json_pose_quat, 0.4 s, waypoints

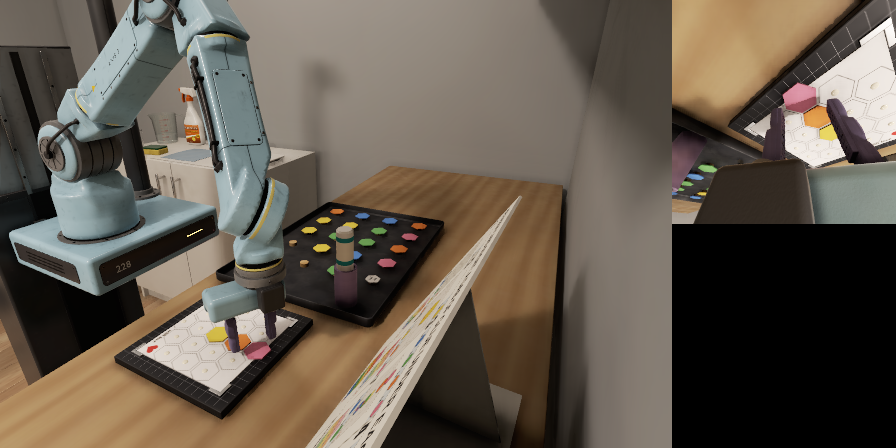R 562 -79 819, 1 0 -100, -50 -87 0, 43. Base. Camera 883 -437 1184, -45 80 -39, 88 48 -2
{"arm": {"position": [0.562, -0.079, 0.819], "rotation": [0.000, 0.966, -0.259, 0.003], "gripper": 0.043}, "base": [0.000, 0.000, 0.000]}

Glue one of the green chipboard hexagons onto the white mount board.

{"arm": {"position": [0.511, 0.050, 0.842], "rotation": [-0.004, 0.967, -0.255, 0.003]}}
